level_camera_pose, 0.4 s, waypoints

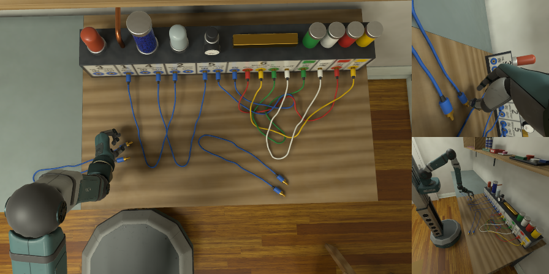R -273 1232 148, 43 86 27, -45 -6 89, 14, tips 15 26 125, 15 67 126, 6 44 75. Base. Camera 1276, 1 99 13, 100 -1 0
R432808287543586527455494589014t500500500i500500500m500500500 B500500500

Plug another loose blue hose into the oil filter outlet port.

R432808283555570547439495579015
